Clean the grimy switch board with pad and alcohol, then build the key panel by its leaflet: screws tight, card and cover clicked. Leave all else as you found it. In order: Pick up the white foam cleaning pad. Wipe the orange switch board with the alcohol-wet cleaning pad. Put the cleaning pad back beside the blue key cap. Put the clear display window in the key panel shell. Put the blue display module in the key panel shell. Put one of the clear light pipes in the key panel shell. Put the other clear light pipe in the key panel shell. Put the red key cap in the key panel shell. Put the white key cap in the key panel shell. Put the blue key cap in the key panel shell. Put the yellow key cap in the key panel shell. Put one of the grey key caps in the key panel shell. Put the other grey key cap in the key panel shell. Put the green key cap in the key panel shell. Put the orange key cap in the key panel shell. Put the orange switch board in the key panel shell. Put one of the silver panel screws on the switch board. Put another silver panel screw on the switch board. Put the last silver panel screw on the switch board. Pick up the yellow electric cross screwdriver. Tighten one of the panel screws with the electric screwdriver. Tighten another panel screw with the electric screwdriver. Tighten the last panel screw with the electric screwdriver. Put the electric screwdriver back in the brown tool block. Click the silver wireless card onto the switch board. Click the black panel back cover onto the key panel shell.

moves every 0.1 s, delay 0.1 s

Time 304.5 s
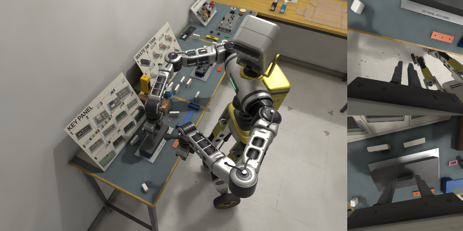C551 R481754429500600500545500589054e505692497 L519748390500600500545500589015e559680332

R510465526
R513466539500500499526
R516467545
R517467547e506479550
R517467548
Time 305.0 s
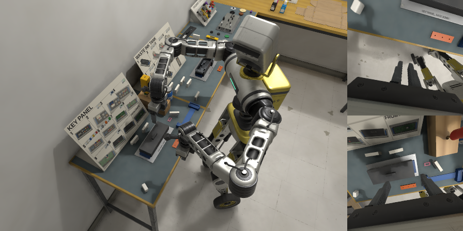C551 R488735449500600499545501589080e505681519 L519748390500600500545500589015e559680332

R517468548
R517469547
R517468547
R517468547501500500500
R515470544
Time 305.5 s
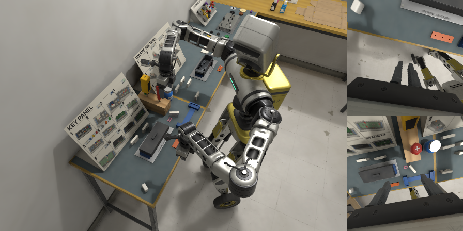C551 R498718474499600499545501589080e515674544 L519748390500600500545500589015e559680332

R513474538
R510480529
R507487519
R504494510
R501498504
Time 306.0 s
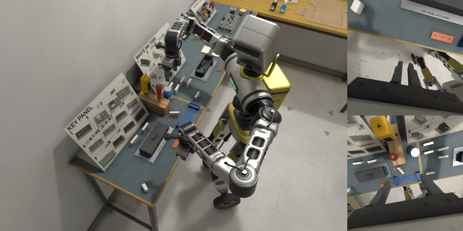C551 R503708488500600500545501590080e523672554 L519748390500600500545500589015e559680332

hold
hold
hold
L500500500500500500540
L500500500500500500540
L500500500500500500540
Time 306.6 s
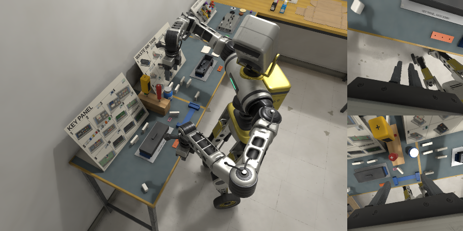C551 R503708488500600500545500590080e524672555 L519748390500600500545500589048e559680332

L500500500500500500525
hold
hold
hold
hold
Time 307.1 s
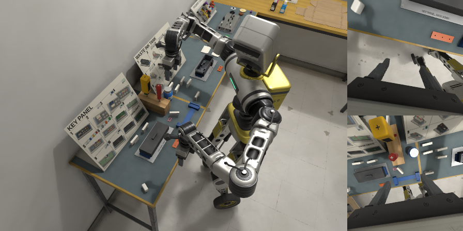C551 R503708488500600500545500590080e524672555 L519748390500600500545500589080e559680332

hold
hold
hold
hold
hold
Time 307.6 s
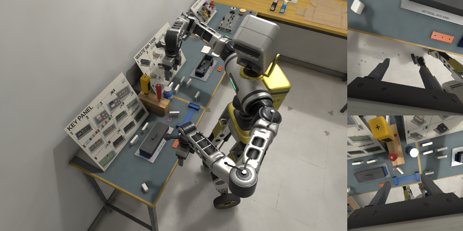C551 R503708488500600500545500590080e524672555 L519748390500600500545500589080e559680332

done
